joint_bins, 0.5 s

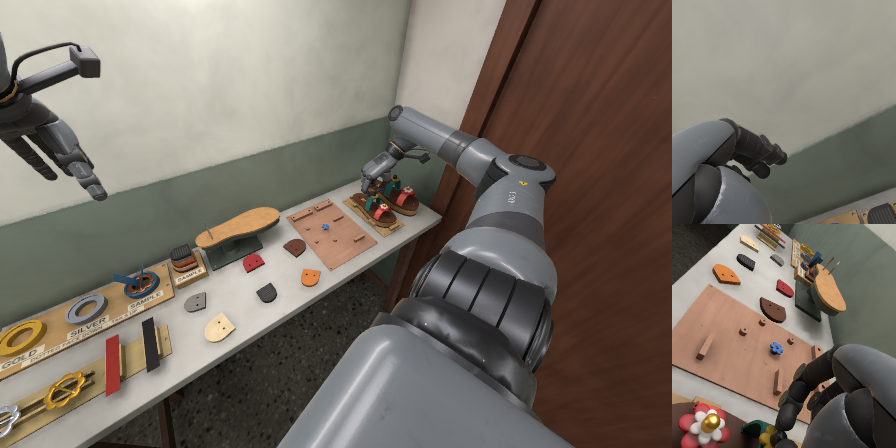R joints -9 87 10 69 126 -86 -86, 401 -615 81, 3 3 -100, 50 86 4, 0, tips 16 33 106, 25 54 107, 6 44 68, -13 41 60. L joints 109 39 -71 72 -101 85 -123, 601 -49 341, 0 0 -100, -100 0 0, 96, tips 17 13 122, 29 -106 123, 6 -107 125, -18 -107 121. Torso joints 523. Camera 100 -59 539, 46 -56 -69, -77 -64 0

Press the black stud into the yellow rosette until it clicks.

115 137 138 134 137 129 131 5 126 115 132 129 139 133 128 128 128 128 128 129 128 131 128 132 128 128 130 255 128 128 128 128 128 128 128 128 128 128 128 128 129
